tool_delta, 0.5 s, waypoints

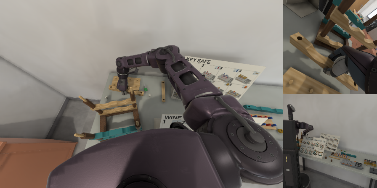R -106 576 321, 2 99 13, -20 13 -97, 19, tips 13 24 104, 20 56 105, 6 56 105, -8 34 48, -18 34 43. Base. Camera 643, 0 89 45, 100 0 0

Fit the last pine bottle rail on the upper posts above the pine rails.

R483479437502503545485t502516495i499491498m500491497r499501499l500501499 B500500500
